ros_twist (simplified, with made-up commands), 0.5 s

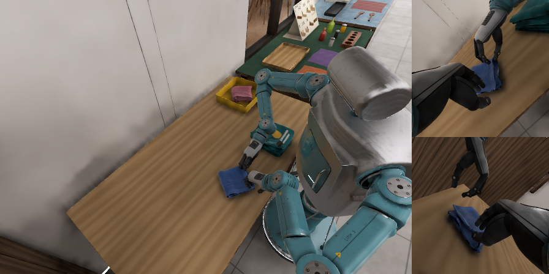R 390 -81 852, 29 31 -91, 67 61 42, 14, tips 15 33 123, 21 62 125, 4 63 125. L 374 46 881, 0 0 -100, -68 74 0, 25, tips 15 -27 124, 21 -67 126, 4 -67 125. Base. Camera 548 473 1719, 3 -66 -75, -100 4 -7

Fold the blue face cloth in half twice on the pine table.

right_twist: {linear: {x: 0.001, y: 0.006, z: -0.014}, angular: {x: 0.06, y: -0.06, z: 0.02}}
right_gripper: {position: 0.021}
right_thumb: {thumb_x: 0.000, thumb_y: 0.000, thumb_z: 0.000}
right_index: {index_x: 0.000, index_y: 0.000, index_z: 0.000}
right_middle: {middle_x: 0.000, middle_y: 0.000, middle_z: 0.000}
left_twist: {linear: {x: 0.000, y: 0.000, z: 0.000}, angular: {x: 0.00, y: 0.00, z: 0.00}}
left_gripper: {position: 0.025}
left_thumb: {thumb_x: 0.000, thumb_y: 0.000, thumb_z: 0.000}
left_index: {index_x: 0.000, index_y: 0.000, index_z: 0.000}
left_middle: {middle_x: 0.000, middle_y: 0.000, middle_z: 0.000}
cmd_vel: {linear: {x: 0.000, y: 0.000}, angular: {z: 0.000}}
